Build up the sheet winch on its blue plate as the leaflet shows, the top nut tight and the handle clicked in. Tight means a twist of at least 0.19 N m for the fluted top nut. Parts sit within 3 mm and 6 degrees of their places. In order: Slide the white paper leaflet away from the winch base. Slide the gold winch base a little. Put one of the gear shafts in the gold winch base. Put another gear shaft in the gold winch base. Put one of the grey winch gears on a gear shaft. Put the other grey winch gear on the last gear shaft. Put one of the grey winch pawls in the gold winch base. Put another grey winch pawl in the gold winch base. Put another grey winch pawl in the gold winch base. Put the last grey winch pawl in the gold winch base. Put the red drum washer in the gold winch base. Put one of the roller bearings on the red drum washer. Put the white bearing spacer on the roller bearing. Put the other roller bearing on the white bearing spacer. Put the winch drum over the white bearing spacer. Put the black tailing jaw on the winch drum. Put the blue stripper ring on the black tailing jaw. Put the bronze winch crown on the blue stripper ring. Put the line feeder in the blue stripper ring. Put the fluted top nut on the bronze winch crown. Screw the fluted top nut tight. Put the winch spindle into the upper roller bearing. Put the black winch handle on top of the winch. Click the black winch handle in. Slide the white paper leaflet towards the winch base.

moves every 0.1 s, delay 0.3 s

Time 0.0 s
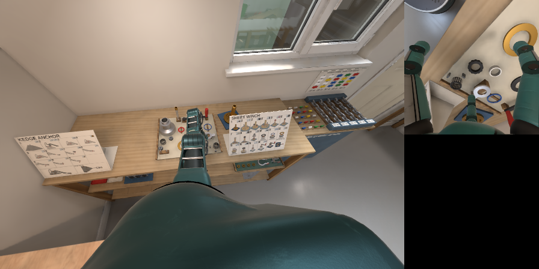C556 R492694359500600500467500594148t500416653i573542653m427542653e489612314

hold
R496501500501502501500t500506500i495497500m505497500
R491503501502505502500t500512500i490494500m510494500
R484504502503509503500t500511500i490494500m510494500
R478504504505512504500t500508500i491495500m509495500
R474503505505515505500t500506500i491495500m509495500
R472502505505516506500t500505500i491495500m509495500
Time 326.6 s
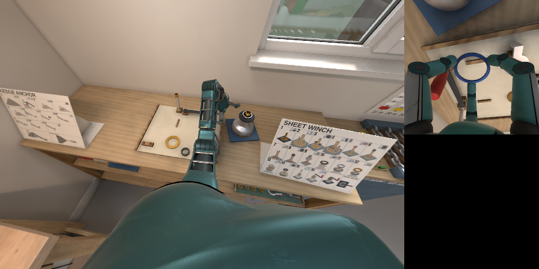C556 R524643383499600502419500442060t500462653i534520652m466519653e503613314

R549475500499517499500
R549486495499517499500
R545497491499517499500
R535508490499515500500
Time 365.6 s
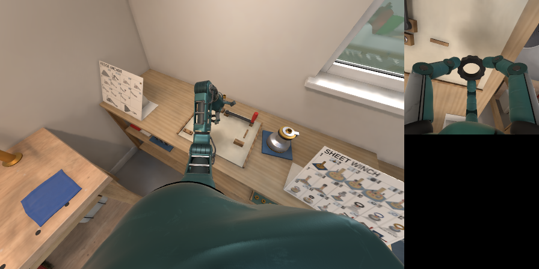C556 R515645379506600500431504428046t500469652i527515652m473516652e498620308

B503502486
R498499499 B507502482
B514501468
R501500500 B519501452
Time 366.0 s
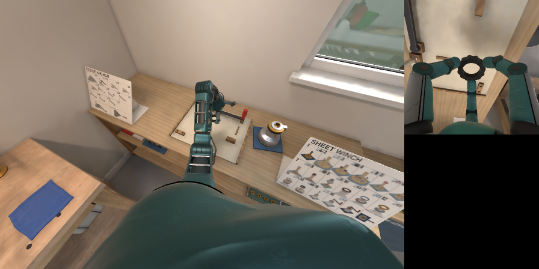C556 R515646379505600500430503429046t500469652i527515652m473516652e497620308

R502502503 B525501440
B528500430
R501500501 B531499422
B532499418
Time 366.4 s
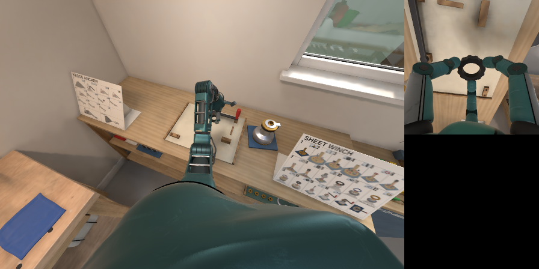C556 R515645379505600501430504429046t500469652i527515652m473516652e498620311

R502499499 B532499419
B530499423
B527499429
B523500440
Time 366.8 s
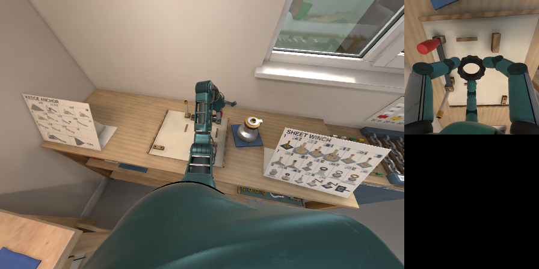C556 R516645379505600500430504429046t500469652i527515652m473516652e499620310

R499499499 B518500453
B512500468
R499499498
R498499498
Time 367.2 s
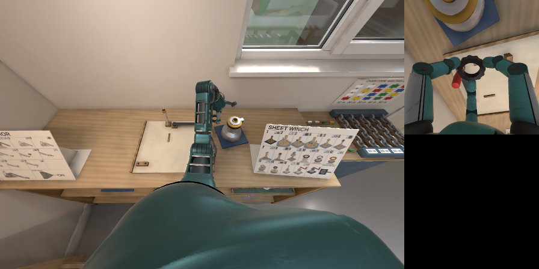C556 R516645379505600500430503429046t500469652i527515652m473516652e498620309

hold
hold
hold
hold
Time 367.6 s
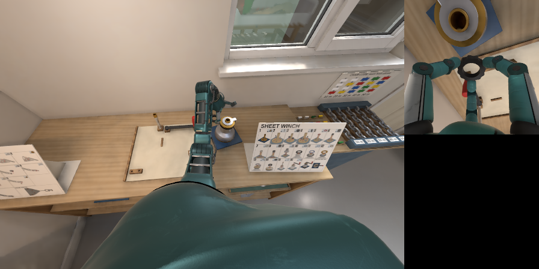C556 R515645379505600500430504429046t500469652i527515652m473516652e496620308

hold
hold
hold
R508495500500498500500
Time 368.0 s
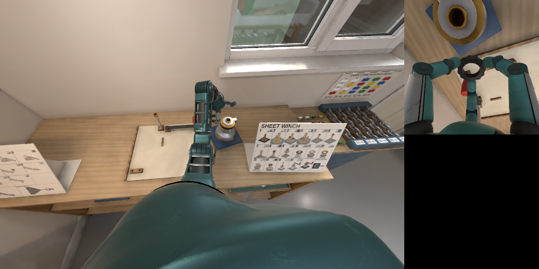C556 R515645379505600500430504429046t500469652i527515652m473516652e497620308

R518490500500496501500
R531490501500494502500
R539493501500493502500
R540498501500493503500
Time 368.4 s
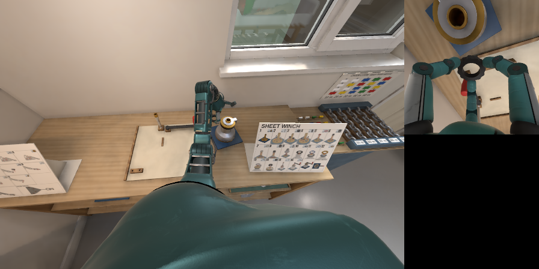C556 R517644379505600500431504427046t500469652i527515652m473516652e499619309

R534501500500494503500i484490493m516490493
R522507500500495502500
R511511500
hold
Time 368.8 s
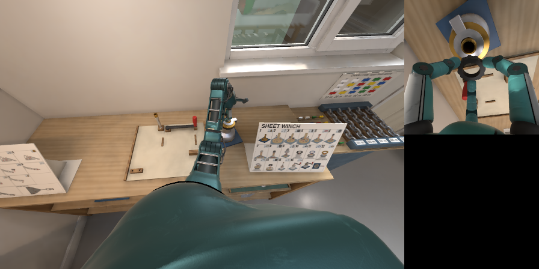C556 R532642379501600500438501421046t500469652i527515652m473516652e508617309

R500503500
hold
hold
Ri484490493m516489493
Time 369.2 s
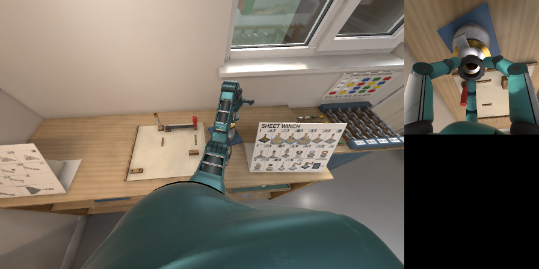C556 R536645379500600500441500419046t500469652i527515652m473516652e510617308

R500502500m516489493
R500505500i484490493m516489493
R500506500500500501500i484490493m516489493
R501505500i484490493m516489493
R501504499i484490493m516489493
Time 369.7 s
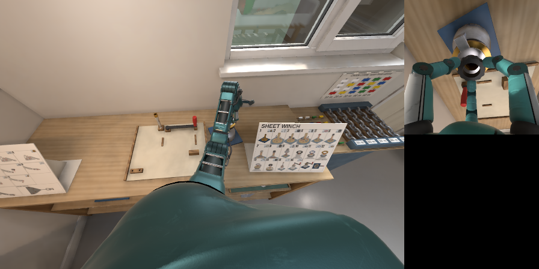C556 R536646379500600500441500419046t500469652i527515652m473516652e510618308

R500504499i484490493m516489493
R500504500i484490493m516489493
R500504500i485490494m516489494
R500504500i485490494m516489494
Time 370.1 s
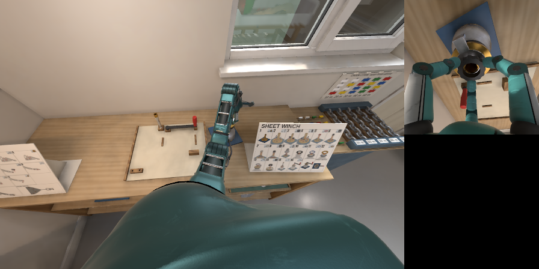C556 R537648379499600500441500419046t500469652i526515652m473516652e510618307

Ri485490494m515489494
Ri485490494m515489493
Ri485490494m515489493
Ri485490494m515489494
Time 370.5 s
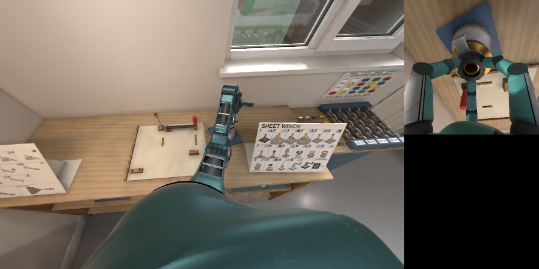C556 R537648380499600501441500419045t500469652i526515652m473516652e510619308

R500503500499503500500i485490494m515489494
R500504500499518500500i485490494m515489494
R500504500499535500500i485490494m515489494
R500504500500544500500i485490494m515489494
R500504500500546500500i485490494m515489494
R500504500499547500500i485490494m515489494
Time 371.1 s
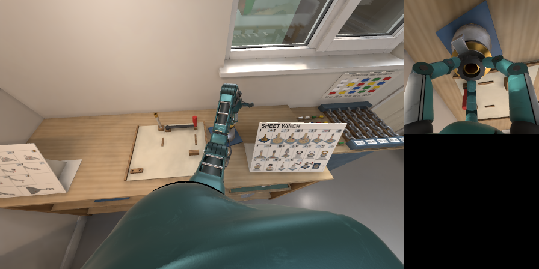C556 R537648380499600500429500430045t500469652i526515652m473516652e509617309

R500504500499547500500i485490494m515489494
R500504501499547499500i485490494m515489494
R500503501499544499500i485490494m515489494
R500503500499529499500i485490494m515489494
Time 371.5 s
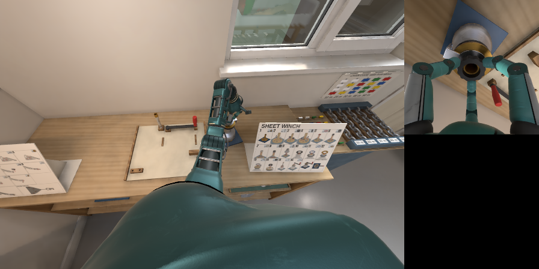C556 R537648380499600501401499487045t500469652i526515652m473516652e507609316

Ri485490494m515489494
Ri485490494m515489494
Ri485490494m515489494
R500500501500500500500i485490494m515489494
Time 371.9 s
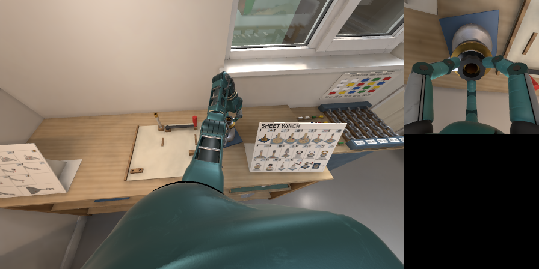C556 R536648380501600501406501535045t500469652i526515652m473516652e507599321

Ri485490494m515489494
Ri485490494m515489494
Ri485490494m515489494
R500500500i485490494m515489494
Ri485490494m515489494
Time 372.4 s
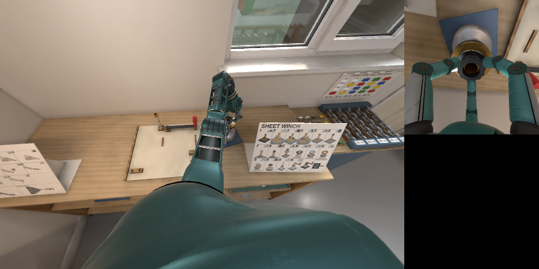C556 R536648380501600500407501535045t500469652i526515652m473516652e507599321

Ri485490494m515489494
Ri485490494m515489494
Rt500512496i486490494m514489494
R500501500t500506499i493495498m507495498
R501503500t500499500i500500501m500500501
R501504500i501500500m499500500
Rt500499500i501501500m499501500
Rt500498500i501501499m498501499
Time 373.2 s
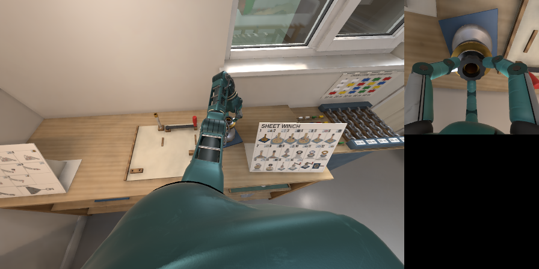C556 R536648380501600501407501535047t500468652i527516652m472516652e507599321

Rt500497500i502501500m497501500
Rt500491500i509505500m492504500
Rt500492500i509505500
Rt500494500i506504500
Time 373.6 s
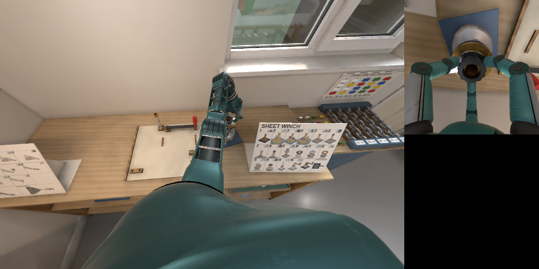C556 R537649379501600500407501536051t500466652i529517652m470517652e507599321

hold
hold
hold
hold
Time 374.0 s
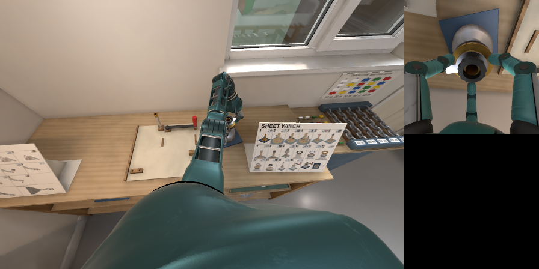C556 R537649379501600501407501536069t500457652i537522653m463521652e507599321

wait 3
R494500496500498502500
R484499488500495503500
R476499486500492504500
R474499491500491504500
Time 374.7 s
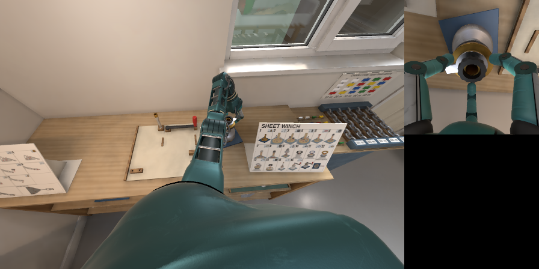C556 R536649379500600501406500535069t500457652i537522653m463521652e507600320

R476500498500490503500
R478500503500490502500
R480501509500490501500t500505499
R483501516501490500500t500507499
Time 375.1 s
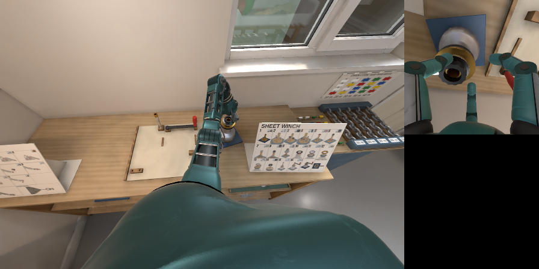C556 R526649375495600500403495524072t500452653i537522653m463521652e503609317

R489501522502490500500
R497500526502489500500t500502500
R506502522500489501500t500497501
R513501516500489501500t500494502
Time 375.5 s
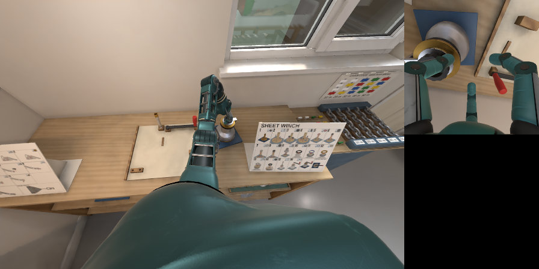C556 R520649379495600500401495512066t500462651i537522653m463521652e500608319

R519500509501490500500t500492502
R522501504501491500500t500490502
R524501498500492500500t500487502
R526502491499492500500t500486502
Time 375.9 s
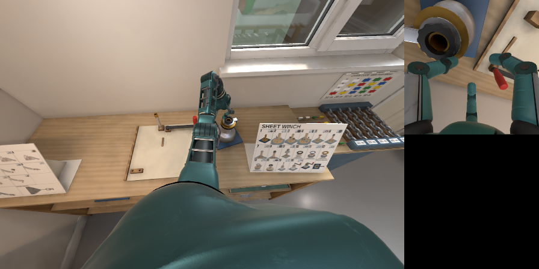C556 R522649385494600499400494497063t500466651i537522653m463521652e501603320

R523502484499492500500t500488501
R517501478500492500500
R510499477501492500500
R504500477500491500500t500504500
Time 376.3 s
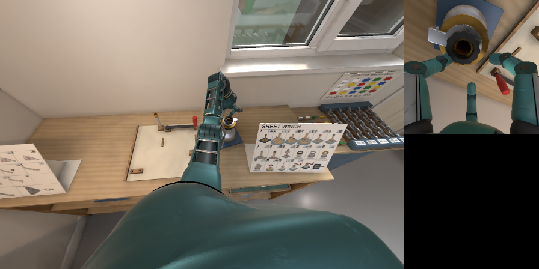C556 R530649383494600498402494484073t500452653i537522653m463521652e505606317

R497501479499491500500t500506500
R492501481499491500500
R488501484500491500500t500506499
R483500487500491500500t500507499
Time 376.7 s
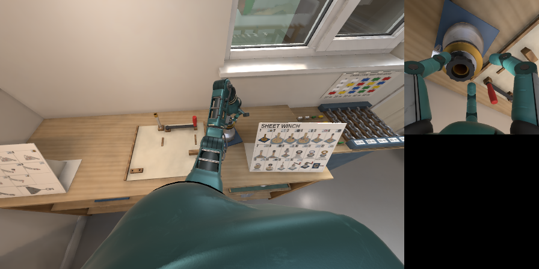C556 R533649374495600498404495472073t500452653i537522653m463521652e507616310

R479500494500491500500t500508499
R478500502500490501500t500508499
R480500511500489501500t500507499
R484500518500489500500
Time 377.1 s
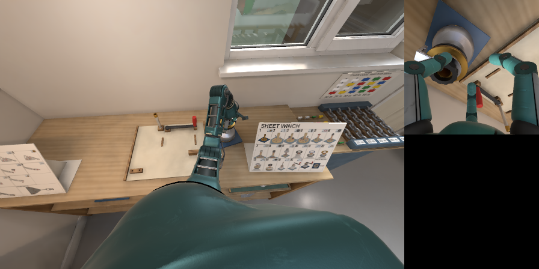C556 R527649368496600497408495461071t500455653i537522653m463521652e503622306

R492502520500490500500t500496501
R499502520500490501500t500493501
R506501518500490501500t500490502
R514501516500491500500t500488502
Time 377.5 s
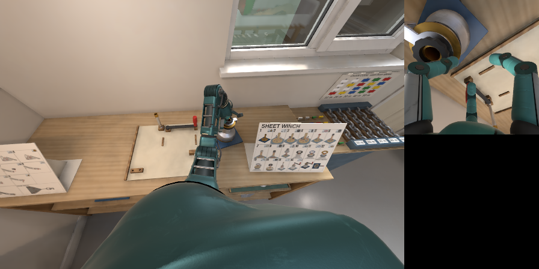C556 R521649372496600497415495448063t500466651i537522653m463521652e502621307

R520501513501491500500t500487502
R526501507500492500500t500485502
R528501500500492500500t500488501
R527501492500492500500
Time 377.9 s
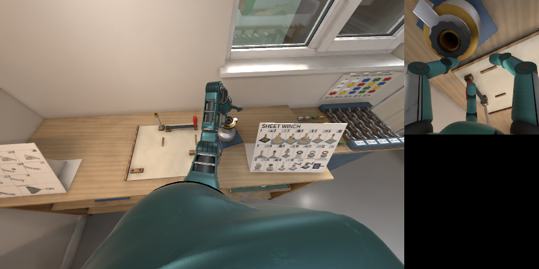C556 R524649378496600496423494436066t500461652i537522653m463521652e504617310

R521500487500492500500t500499500
R516499484500492500500t500505500
R510500482500491500500t500507500
R505501480500491500500
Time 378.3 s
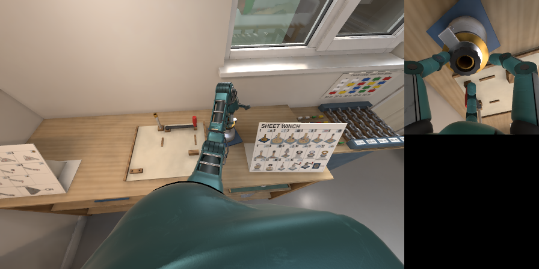C556 R533649377496600496432494427074t500450653i537522653m463521652e508618308

R498501480500493501500t500506499
R492500481t500507499
R485500485t500508499
R479500491t500508499
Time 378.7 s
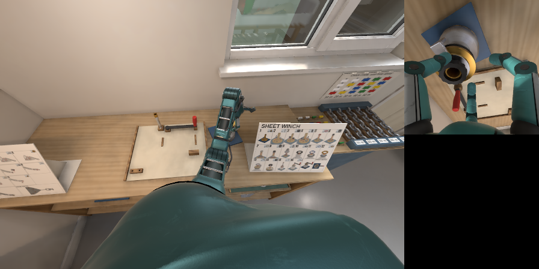C556 R536649369497600496440495420073t500452653i537522653m463521652e510623302

R476500499t500506499
R475500506500499500500
R479501513t500497501
R484501517t500494502
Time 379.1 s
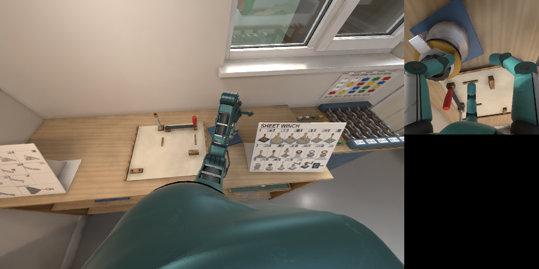C556 R531649364496600496440494420065t500463651i537522653m463521652e507627300

R490501521t500491502
R497501522t500489502
R504501522t500487502
R512502521t500485502
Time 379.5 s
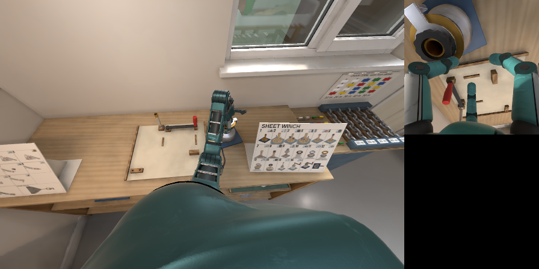C556 R524649369497600495441494419063t500466651i537522653m463521652e505625303

R520502516t500485502
R524501510t500488502
R524500502
R522501496t500498500
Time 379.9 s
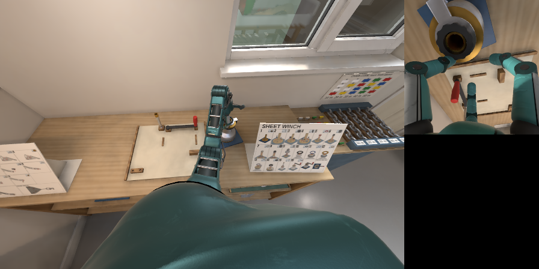C556 R527649376497600495442494419071t500454653i537522653m463521652e507620307

R514500496t500502500
Rt500505499
Rt500507499
hold
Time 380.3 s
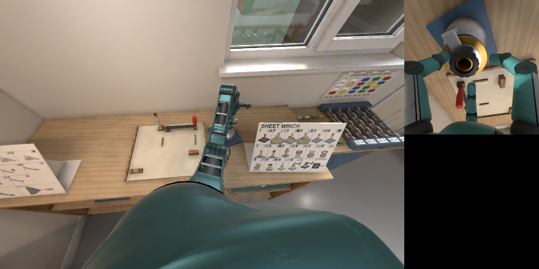C556 R534650376496600495441494419074t500449653i537522653m463521652e510619307

Rt500504500
Rt500504500
R500500498t500504500
R504500492t500505499
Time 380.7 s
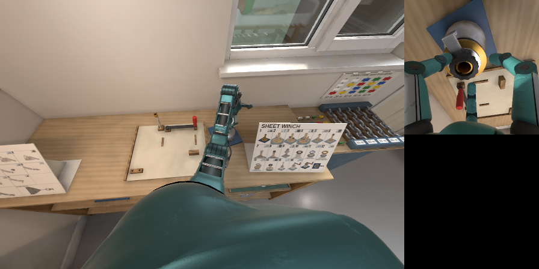C556 R535650376497600495441494420071t500454653i537522653m463521652e510619307

R507500485
R506500480t500506499
R501500478t500507499
R494500479t500508499
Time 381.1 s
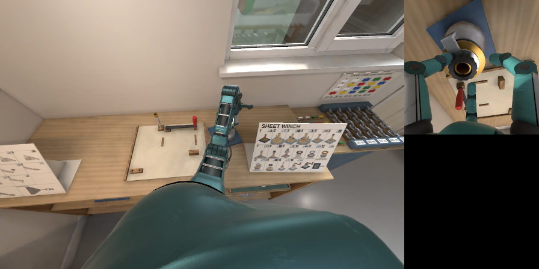C556 R536650374497600496441495419072t500453653i537522653m463521652e511620305

R486500482t500510499
R479500487
R474500493t500512498
R471500502t500510498
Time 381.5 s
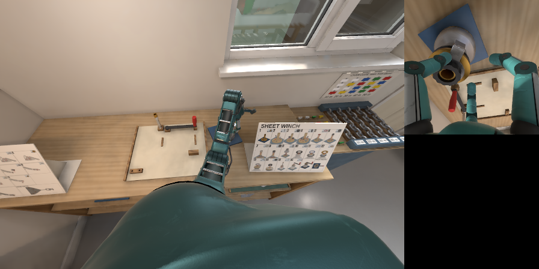C556 R536649366497600496440495420073t500452653i537522653m463521652e509625301

R476500509t500502499
R483501514t500497501
R489501517t500494501
R495501519t500491502
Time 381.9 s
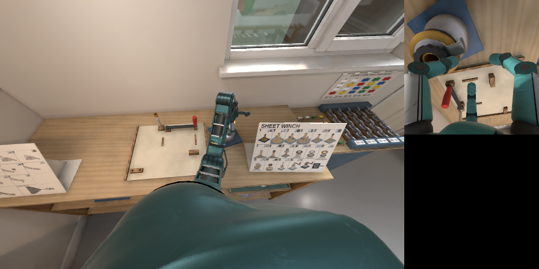C556 R527649365497600496440495420063t500466650i537522653m463521652e506627300

R501501521t500489502
R508501521t500487503
R515501519t500485503
R522501513t500486502
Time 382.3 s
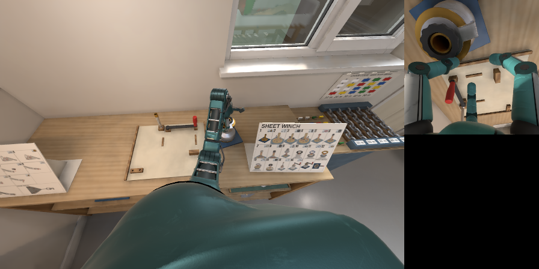C556 R524649372496600495441494419063t500467650i537522653m463521652e505623305

R525501507t500490501
R525501499
R521501494t500498500
R516500489t500501500
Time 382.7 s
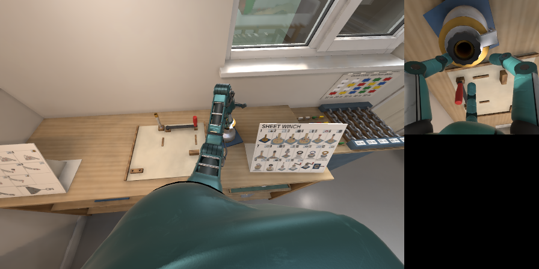C556 R530650378497600495442494419073t500451653i537522653m463521652e508619308

R513500484t500506499
R508500480t500507499
R502500478t500506499
R494500479
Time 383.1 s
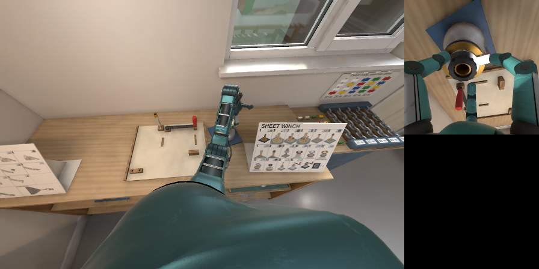C556 R537650374497600495441494419073t500451653i537522653m463521652e511620305

R487500481
R480500487t500505500
R474500493t500508499
R471500502
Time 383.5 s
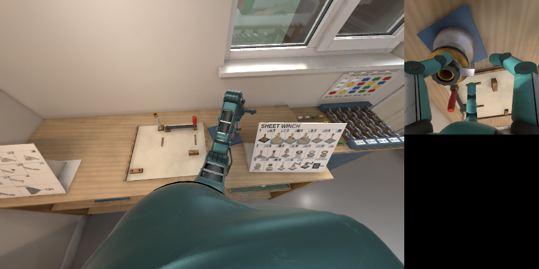C556 R536650365497600496440495420073t500452653i537522653m463521652e510626300

R473500510t500501500
R480501516t500498501
R486501520t500495501
R494500522t500493501
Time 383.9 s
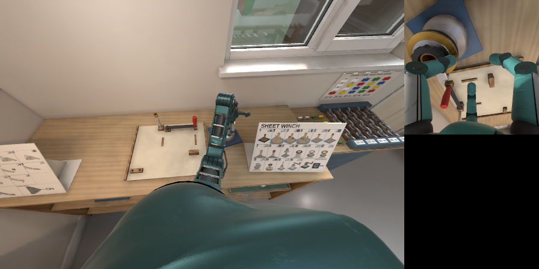C556 R527650364497600496440495420066t500462651i537522653m463521652e506628300

R500501524t500491502
R508501523t500490502
R515501521t500489502
R522501515t500489501
